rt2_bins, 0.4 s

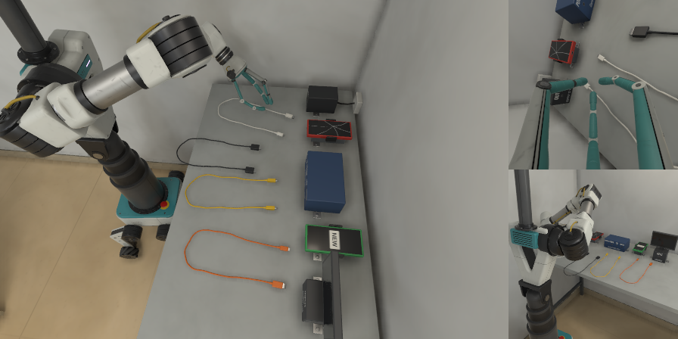R 594 126 82, 64 -31 -71, -64 30 -71, 26, tips 0 -20 199, 17 10 199, -17 10 199. Base. Camera 573 -600 781, -3 53 -84, 100 0 -3

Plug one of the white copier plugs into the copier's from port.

0 128 129 128 127 128 128 217 128 128 128 128 128 128 128 128 128 130 163 134
